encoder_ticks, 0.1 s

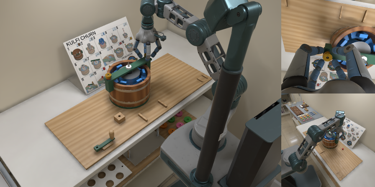R joints 69 -75 37 53 -45 90 -8, 564 -57 214, 0 0 -100, 51 86 0, 42, tips 0 -31 157, 30 0 158, 0 30 157, -30 0 157. Torso joints 581. Base. Camera -372 686 1039, 59 -44 -68, -60 -80 0
2838,1193,2472,2647,1538,3072,1952,42,0,-31,157,30,0,158,0,30,157,-30,0,157,581,0,0,2048

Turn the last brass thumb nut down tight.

2795,1257,2475,2644,1394,3071,1744,42,0,-30,157,30,0,157,0,30,157,-29,0,157,581,0,0,2048
